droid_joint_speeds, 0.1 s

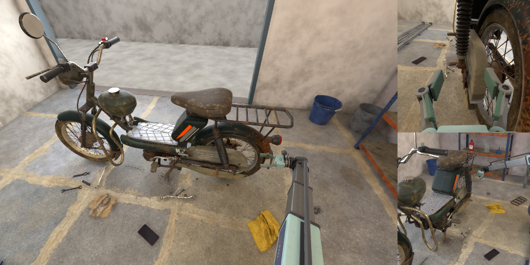R joints 29 66 237 237 75 -104 55, 836 -192 442, 17 98 -13, 98 -16 13, 70. Torso joints 360. Base. Head 3 41. Camera 39 174 1358, 75 4 -66, 5 -100 0

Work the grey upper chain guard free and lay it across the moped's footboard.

[-0.15, -0.08, 0.008, 0.007, 0.35, 0.27, 0.36, 0.27, 0.000, 0.000, 0.000, 0.00, 0.00, 0.00]
